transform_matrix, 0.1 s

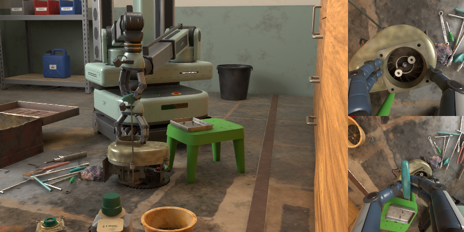R 657 -359 349, -4 -2 -100, -91 -42 4, 10, tips 0 -14 144, 12 13 146, -12 13 146. L 550 -329 170, 13 -15 -98, -82 -58 -2, 88, tips 0 51 146, 12 -55 147, -12 -53 147. Camera 1989 -900 585, -87 45 -21, 46 89 0
right matrix: 0.417 -0.908 -0.037 0.657 -0.909 -0.416 -0.015 -0.359 -0.001 0.040 -0.999 0.349; gripper: 0.010; thumb: 0.000 -0.014 0.144; index: 0.012 0.013 0.146; middle: -0.012 0.013 0.146
left matrix: 0.563 -0.816 0.129 0.550 -0.803 -0.577 -0.146 -0.329 0.193 -0.022 -0.981 0.170; gripper: 0.088; thumb: 0.000 0.051 0.146; index: 0.012 -0.055 0.147; middle: -0.012 -0.053 0.147

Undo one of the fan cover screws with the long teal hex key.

right matrix: 0.417 -0.908 -0.036 0.656 -0.909 -0.417 -0.016 -0.358 -0.001 0.039 -0.999 0.343; gripper: 0.000; thumb: 0.000 0.012 0.130; index: 0.012 -0.011 0.134; middle: -0.012 -0.008 0.136
left matrix: 0.560 -0.819 0.126 0.549 -0.806 -0.574 -0.143 -0.329 0.190 -0.022 -0.982 0.162; gripper: 0.073; thumb: 0.000 0.020 0.142; index: 0.012 -0.031 0.146; middle: -0.012 -0.022 0.144
